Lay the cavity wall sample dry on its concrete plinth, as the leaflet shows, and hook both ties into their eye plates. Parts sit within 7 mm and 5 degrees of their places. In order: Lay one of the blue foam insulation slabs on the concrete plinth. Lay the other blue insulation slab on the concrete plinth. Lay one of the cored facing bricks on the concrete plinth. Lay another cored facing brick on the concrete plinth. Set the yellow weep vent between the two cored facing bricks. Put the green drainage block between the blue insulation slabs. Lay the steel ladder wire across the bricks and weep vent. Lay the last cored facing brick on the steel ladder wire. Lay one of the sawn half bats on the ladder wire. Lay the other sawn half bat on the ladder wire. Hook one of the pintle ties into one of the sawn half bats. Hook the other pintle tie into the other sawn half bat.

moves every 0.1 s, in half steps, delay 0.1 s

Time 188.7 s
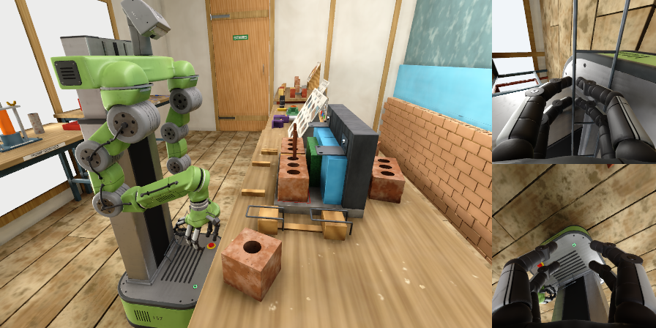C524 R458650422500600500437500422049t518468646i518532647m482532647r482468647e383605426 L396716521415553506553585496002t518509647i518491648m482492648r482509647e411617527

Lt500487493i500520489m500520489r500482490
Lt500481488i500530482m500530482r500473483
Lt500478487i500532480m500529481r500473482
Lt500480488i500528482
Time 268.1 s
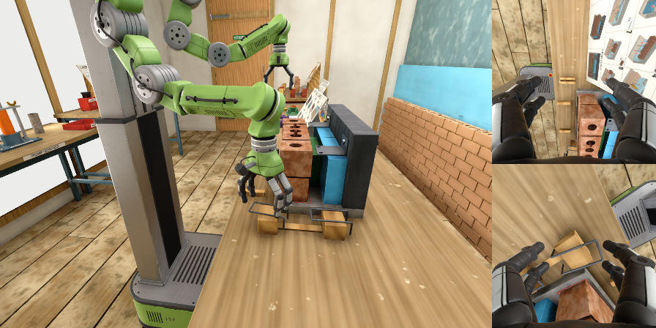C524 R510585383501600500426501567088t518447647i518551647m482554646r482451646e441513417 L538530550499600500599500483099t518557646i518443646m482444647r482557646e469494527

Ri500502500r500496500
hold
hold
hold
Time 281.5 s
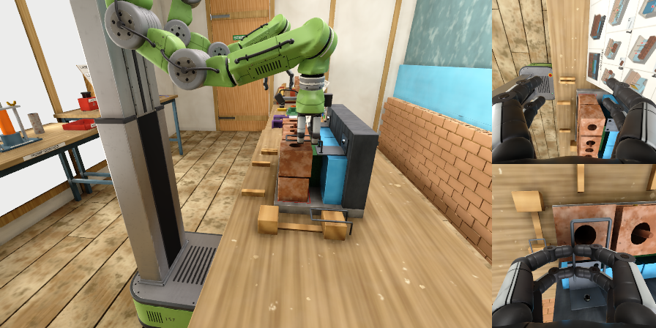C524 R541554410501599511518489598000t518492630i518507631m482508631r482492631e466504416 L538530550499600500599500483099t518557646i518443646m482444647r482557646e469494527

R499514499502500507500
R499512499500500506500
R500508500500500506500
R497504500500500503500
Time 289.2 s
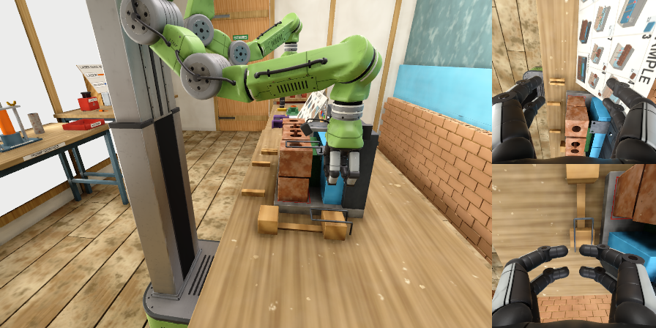C524 R552568374500600502517499599015t518485630i518515631m482515631r482485631e478508397 L551529551500600500599500488099t518557646i518443646m482444647r482557646e489494514

R506574505499498499500
R501556501
R499542501
R496522502
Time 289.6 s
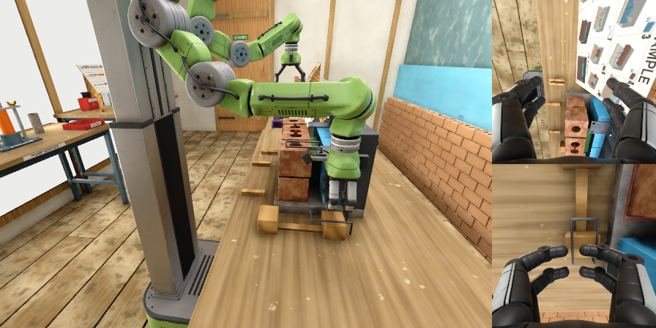C524 R553585376499600501516499599015t518485630i518515631m482515631r482485631e480512397 L551530551499600500599501488099t518557646i518443646m482444647r482557646e489494514

R499506501
R497500500499500499500
hold
hold
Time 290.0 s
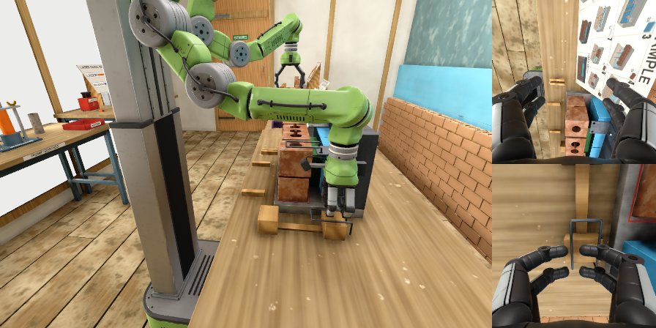C524 R553588376500600500516500599015t518485630i518515631m482515631r482485631e480513397 L551529551500600500599501488099t518557646i518443646m482444647r482557646e489494514

R500498500
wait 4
R499498499
hold
hold
R500500500
hold
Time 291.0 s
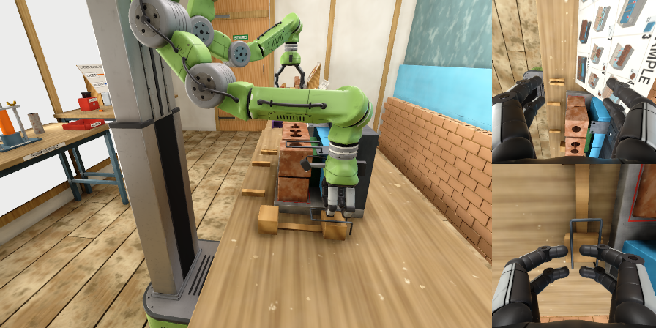C524 R553588376500600500516500599015t518485630i518515631m482515631r482485631e480513397 L551530551499600500599501488099t518557646i518443646m482444647r482557646e489494514

hold
R499510499
R500522497
R500530497
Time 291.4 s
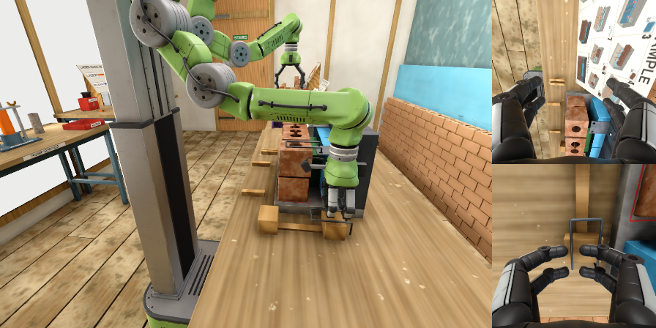C524 R554590376500600500516500599015t518485630i518515631m482515631r482485631e481513397 L551530551500600500599501488099t518557646i518443646m482444647r482557646e489494514

R500530497
R499526499
R499518499
hold
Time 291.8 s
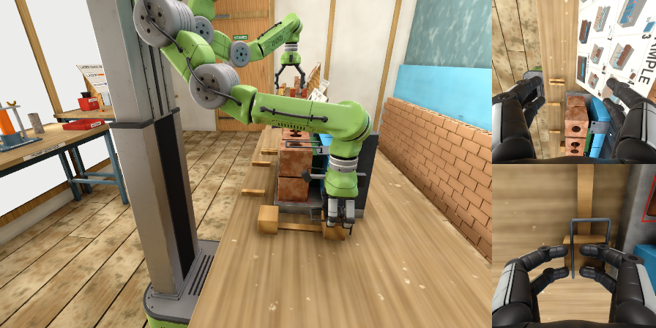C524 R554596375500600500516500599015t518485630i518515631m482515631r482485631e482513396 L551530551499600500599501488099t518557646i518443646m482444647r482557646e489494514

hold
hold
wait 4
Rt500505500i500495500m500495500r500505500
hold
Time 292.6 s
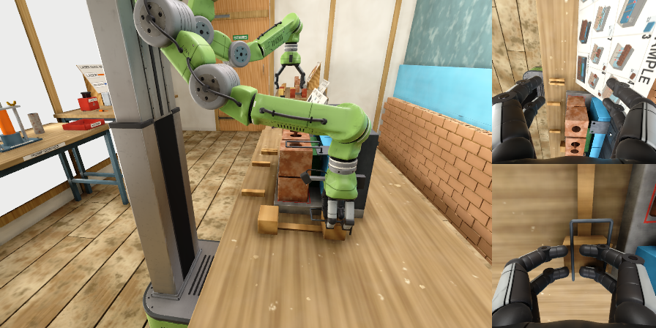C524 R554596375500600500516500599015t518485630i518515631m482515631r482485631e482513396 L551530551499600500599501488099t518557646i518443646m482444647r482557646e489494514

Ri500495500m500495500r500505500
Rt500503501i500495500m500495500r500505500
Rt500503501i500495500m500495500r500505500
Rt500503500i500495500m500495500r500505500
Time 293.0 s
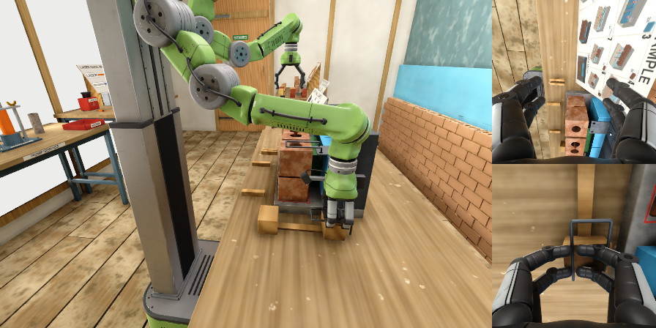C524 R554596375500600500516500599004t518490630i518510631m482510631r482490631e482513396 L551530551499600500599501488099t518557646i518443646m482444647r482557646e489494514

Rt500504500i500496500m500496500r500505500
Rt500501499i500497498m500497498r500503498
Rt500502497i500495495m500494495r500506495
Ri500494495
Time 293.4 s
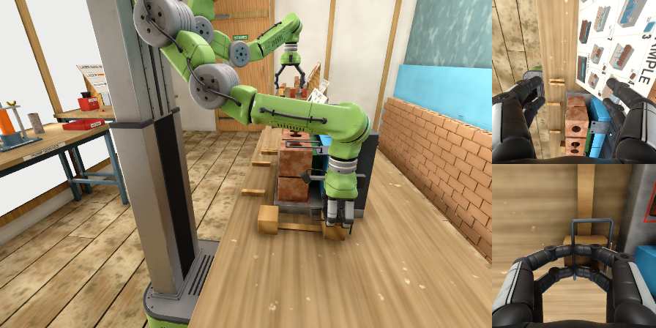C524 R554596375500600500516500599000t518492631i518507632m482507632r482492632e482513396 L551530551500600500599501488099t518557646i518443646m482444647r482557646e489494514

Rt500503498m500493496
Rt500504498i500494496m500493496r500508496
R497496500i500493496m500492495r500509495
R497488500t500505497i500492495
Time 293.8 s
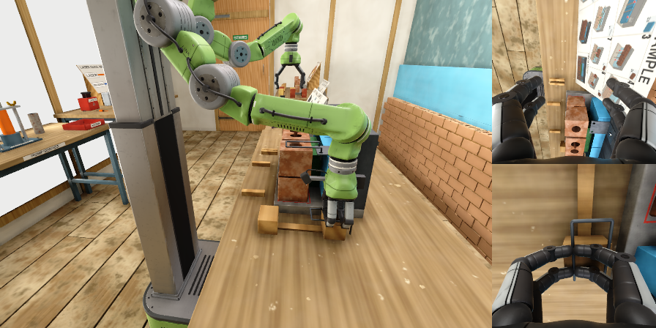C524 R554596375500600500516500599000t518492630i518507631m482507631r482492631e482513396 L551530551499600500599501488099t518557646i518443646m482444647r482557646e489494514

R500480500i500491495m500490494r500510494
R500472500t500506497i500490494r500511494
R499468499
R499466499
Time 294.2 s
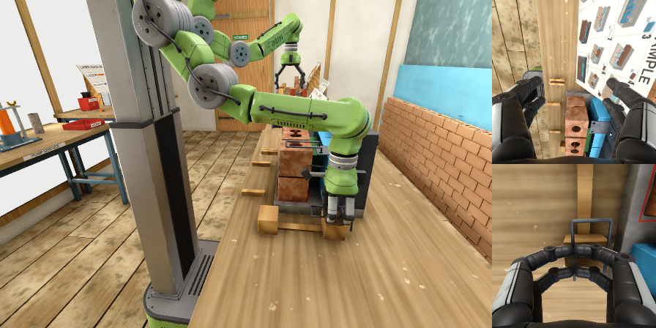C524 R554592375500600500516500599000t518492630i518507631m482507631r482492631e481513397 L551530551499600500599501488099t518557646i518443646m482444647r482557646e489494514

R497468500
R499470501
R497478500
hold
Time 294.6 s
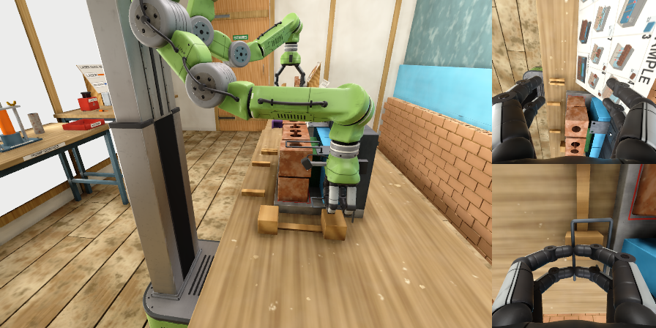C524 R554586375501600500516500599000t518492631i518507631m482507631r482492631e480512397 L551530551499600500599501488099t518557646i518443646m482444647r482557646e489494514

R499496499
Ri500489493m500489493r500511493
hold
hold
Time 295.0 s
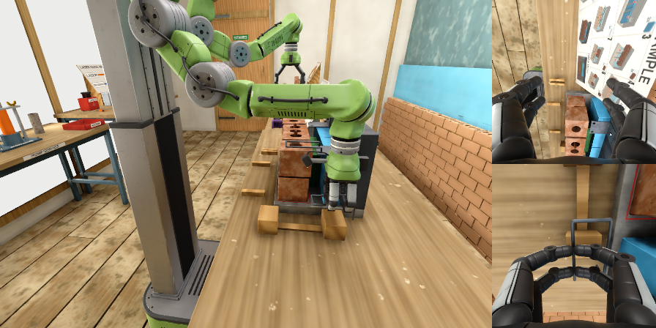C524 R554585375500600500516500599000t518492631i518507631m482507631r482492631e480512397 L551530551499600500599501488099t518557646i518443646m482444647r482557646e489494514

R497486500
R497468500
R492450500499500501500
R485438502496500504500
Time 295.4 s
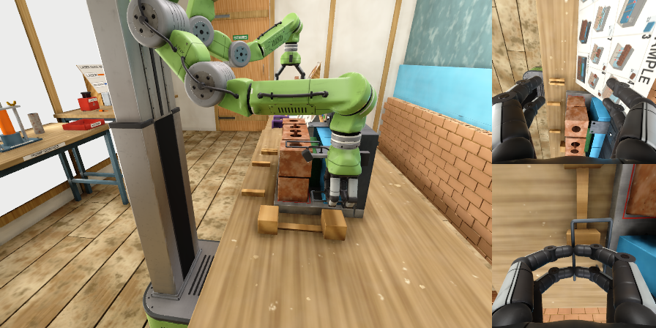C524 R554580375500600500516500599000t518492631i518507631m482507631r482492631e480512397 L551530551499600500599501488099t518557646i518443646m482444647r482557646e489494514

R480424507495500506500
R476414511493502507500
R472410515492502509500
R473410521492500509500
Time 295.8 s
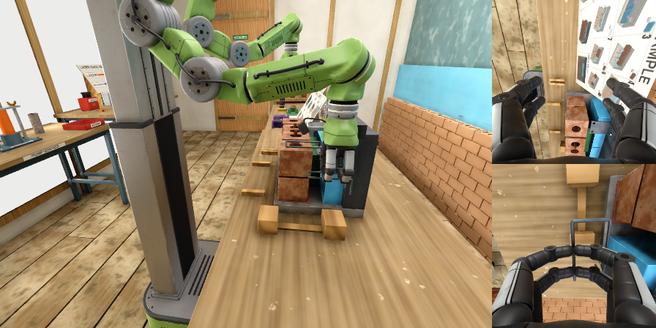C524 R549564377497600495517505598000t518492630i518507631m482507631r482492631e477509398 L551530551499600500599501488099t518557646i518443646m482444647r482557646e489494514

R477414531492498509500
R479420541492498509500
R487432553495498509500
R493444564
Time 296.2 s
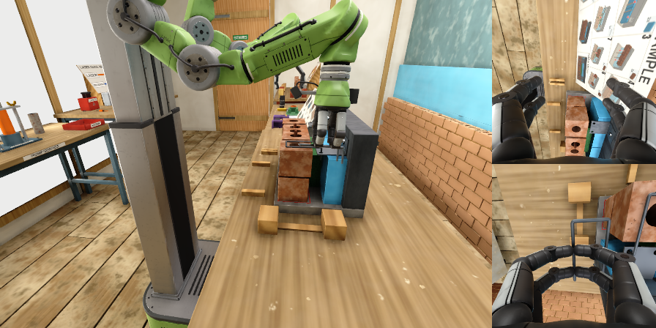C524 R545547384493599489515512598000t518492630i518507631m482507631r482493630e475503401 L551530551499600500599501488099t518557646i518443646m482444647r482557646e489494514

R501460576502496504500
R505472586
R509480592501496501500
R511486591503496500500
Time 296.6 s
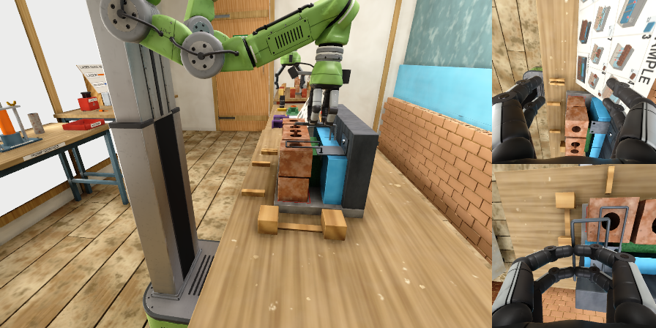C524 R545539400491599488513513598000t518492630i518507631m482507631r482493630e476497405 L551530551499600500599501488099t518557646i518443646m482444647r482557646e489494514

R513488590504496498500
R511488591504498496500
R509484592503500494500
R504482590501502493500
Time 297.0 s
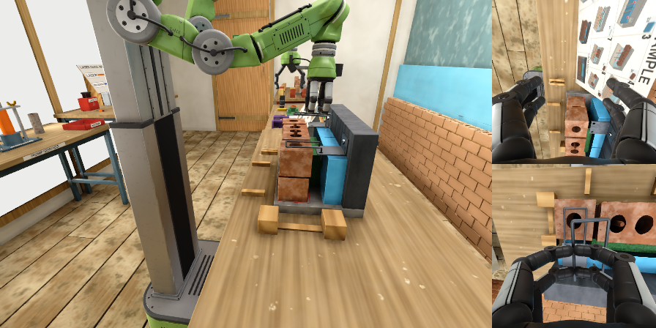C524 R548536420493599489511511599000t518492630i518507631m482507631r482492630e480495410 L551530551499600500599501488099t518557646i518443646m482444647r482557646e489494514

R501478591500504492500
R499478591500504492500
R499484591501506493500
R499492591504506496500
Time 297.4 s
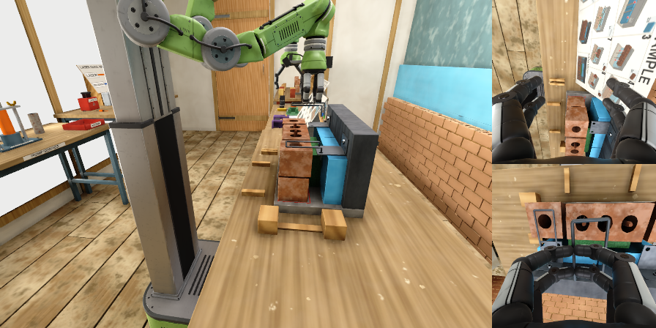C524 R549532442498599488515512598000t518492630i518507631m482507631r482492630e483493418 L551530551499600500599501488099t518557646i518443646m482444647r482557646e489494514

R501500591507504495500
R504510590508502497500
R507518587511502497500
R508524586511500497500
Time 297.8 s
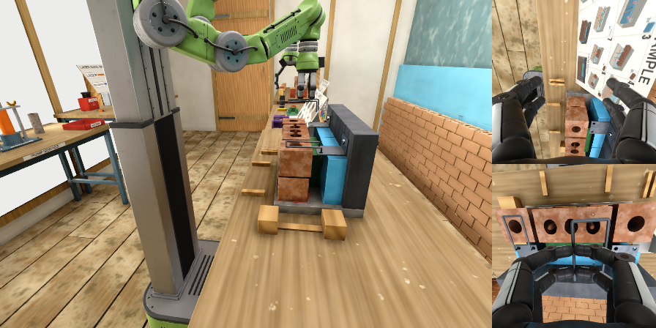C524 R550534459500600492517508598000t518492630i518507631m482507631r482492630e487495425 L551530551500600500599501488099t518557646i518443646m482444647r482557646e489494514

R508532583513500498500t500504497i500489491r500510494
R506538579513500498500
R506542568513500498500
R507544555511498497500
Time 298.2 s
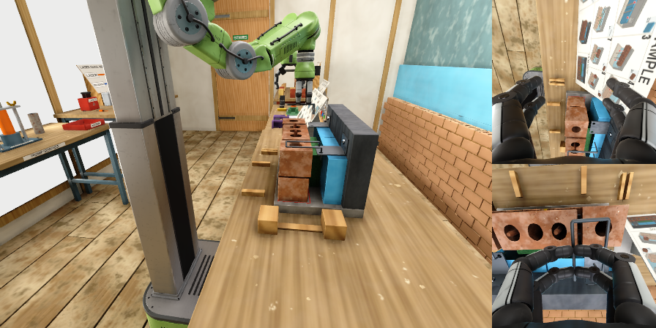C524 R552542479500600499517501598000t518492630i518507631m482507631r482492630e493501434 L551530551500600500599501488099t518557646i518443646m482444647r482557646e489494514

R504540534510498498500
R501534517507500498500
R500520503
hold
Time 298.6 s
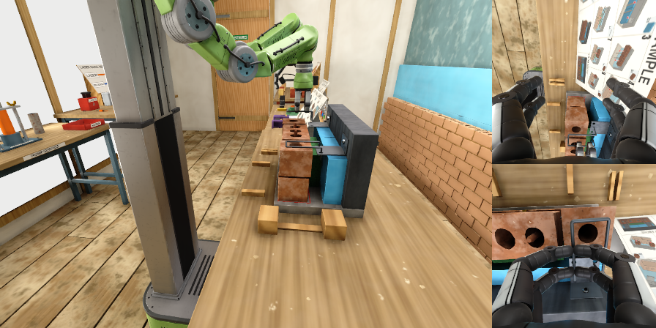C524 R553549485501600503517497598000t518492630i518507631m482507631r482492630e493503436 L551530551500600500599501488099t518557646i518443646m482444647r482557646e489494514

R498498496
hold
R499498499501500499500
hold
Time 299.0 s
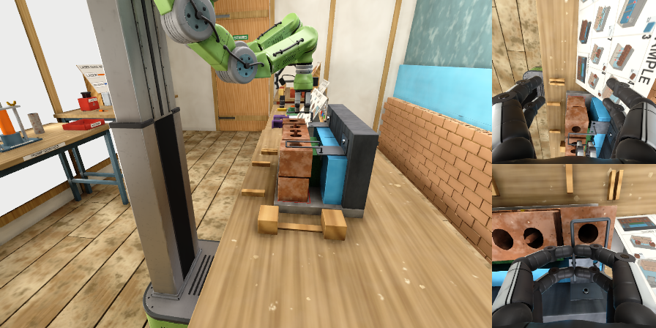C524 R553550484501600504517496598000t518492630i518507631m482507631r482492630e493503435 L551530551499600500599501488099t518557646i518443646m482444647r482557646e489494514

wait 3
R497498497
hold
R497498497
Rt500504498i500489492m500488492
hold
hold
R497502497
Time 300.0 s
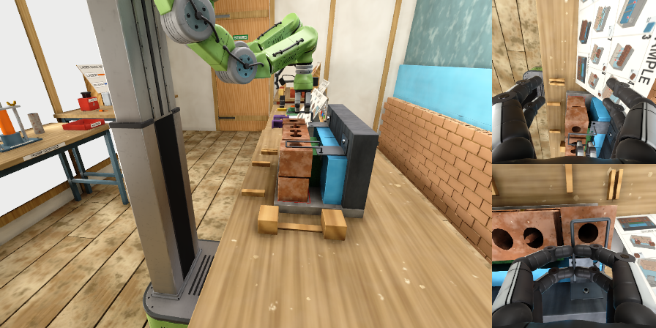C524 R553550484502600504517496598000t518492630i518507631m482507631r482492630e493503435 L551530551499600500599501488099t518557646i518443646m482444647r482557646e489494514

R497506497
R498508496500502497500
R500508497
hold
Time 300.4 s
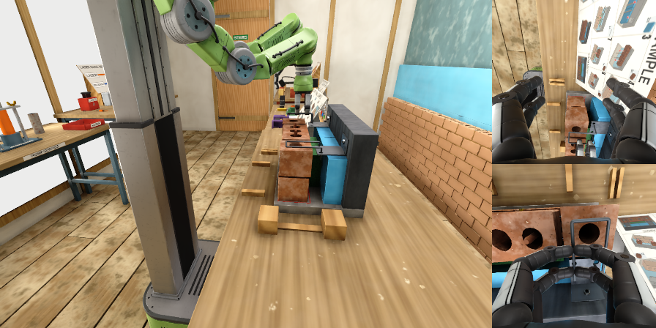C524 R553551484503600504518496598000t518492630i518507631m482507631r482492630e492504435 L551530551499600500599501488099t518557646i518443646m482444647r482557646e489494514

hold
hold
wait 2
R497498497503500500500
R496498499507500498500
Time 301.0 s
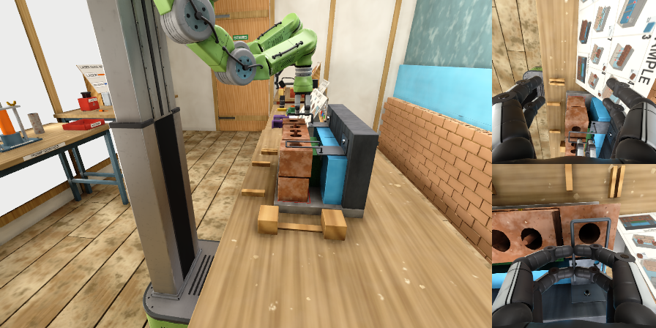C524 R553552484503600504518496598000t518492630i518507631m482507631r482492630e492504435 L551530551499600500599501488099t518557646i518443646m482444647r482557646e489494514

R497498500508498497500
R499498499508498497500
R499496499507500498500
R497498497504500498500
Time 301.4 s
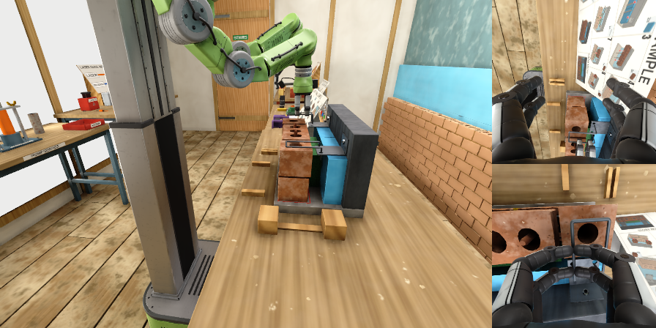C524 R553552484504599510517490598000t518492630i518507631m482507631r482492630e491506433 L551530551499600500599501488099t518557646i518443646m482444647r482557646e489494514

hold
hold
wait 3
R497496497501504499500
R496494496504506498500
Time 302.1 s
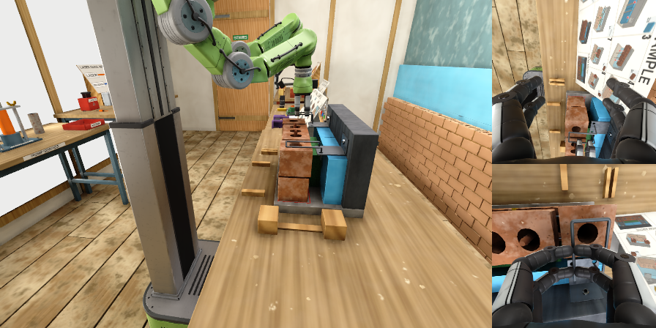C524 R553551484505599511517489598000t518492630i518507631m482507631r482492630e490507432 L551530551499600500599501488099t518557646i518443646m482444647r482557646e489494514

R494500497504504498500
R497506497501502499500t500504499i500489491
R499512499
R499512499500500503500
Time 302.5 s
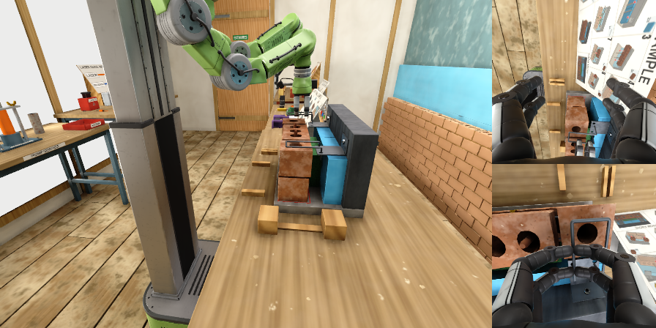C524 R553552484506599512520487597000t518492630i518507631m482507631r482492630e489507431 L551530551499600500599501488099t518557646i518443646m482444647r482557646e489494514

R499514499502500507500
R499514499502500507500
R499514499502500507500
R497512497503500506500
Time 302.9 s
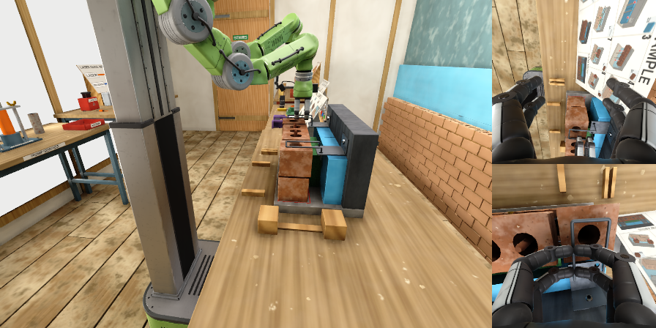C524 R553555484502599513520487597000t518492630i518507631m482507631r482492630e490507431 L551530551499600500599501488099t518557646i518443646m482444647r482557646e489494514

hold
R499500499500500500500
R499498499
hold
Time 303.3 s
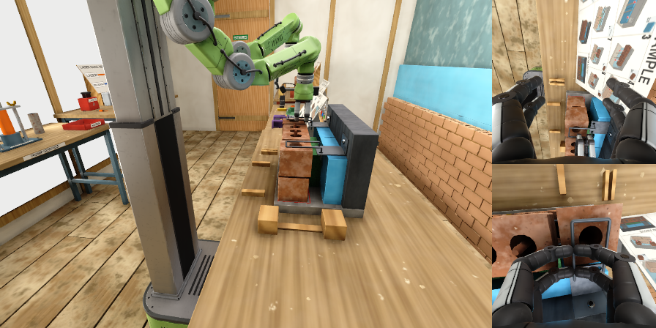C524 R553557484500599514521487597000t518492630i518507631m482507631r482492630e491507431 L551530551499600500599501488099t518557646i518443646m482444647r482557646e489494514

hold
Rt500502500i500494496m500494496r500505498
Rt500501500i500499500m500499500r500501500
Rt500499500i500501500m500501500r500499500
Rt500498500i500502500m500502500r500498500
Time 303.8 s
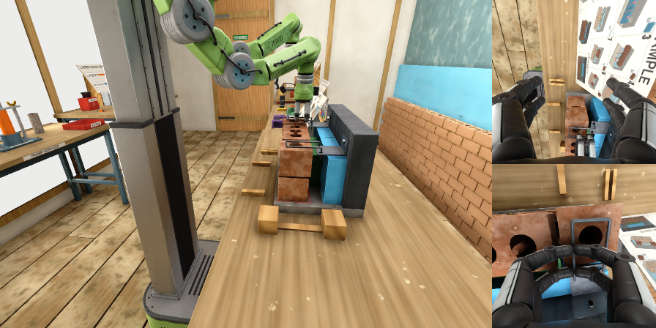C524 R553557484500599513521487597000t518492631i518507631m482507631r482492631e491507431 L551530551499600500599501488099t518557646i518443646m482444647r482557646e489494514

Rt500497500i500503500m500503500r500497500
Rt500494500i500506500m500506500r500495500
Rt500494500i500507500m500507500r500494500
hold
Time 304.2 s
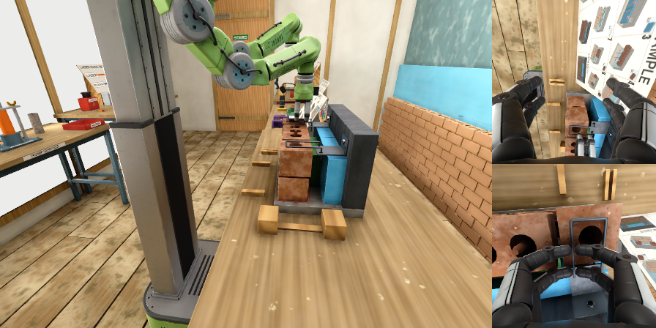C524 R553557484500599513521487597008t518487631i518511631m482512631r482489631e491507431 L551530551499600500599501488099t518557646i518443646m482444647r482557646e489494514

hold
hold
hold
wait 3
R499492499
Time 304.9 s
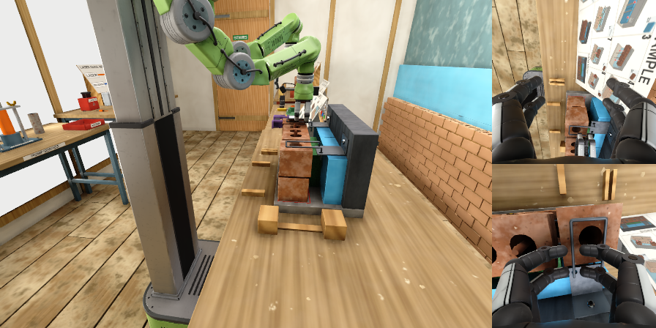C524 R553557484500599513521487597015t518484631i518515631m482516631r482485631e491507431 L551530551499600500599501488099t518557646i518443646m482444647r482557646e489494514

R499482499
R497470497
R496462499
R496460499
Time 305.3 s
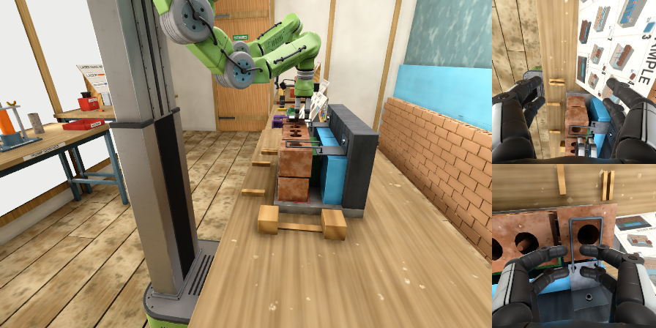C524 R553553484500599514521487597015t518484631i518515631m482516631r482485631e491506431 L551530551499600500599501488099t518557646i518443646m482444647r482557646e489494514

R499460499
R499470499
R499484499
hold
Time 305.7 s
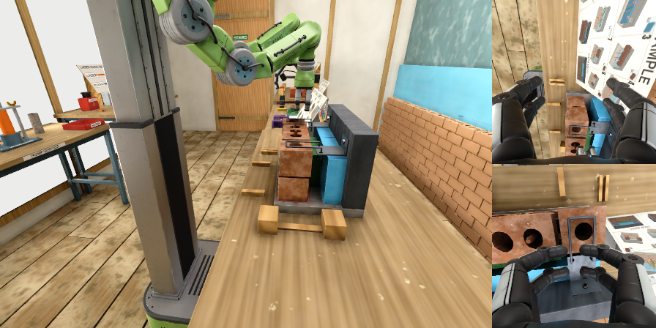C524 R553546484500599514521487597015t518484631i518515631m482516631r482485631e492504432 L551530551499600500599501488099t518557646i518443646m482444647r482557646e489494514

hold
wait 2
R493486499
R487472499
R480458501
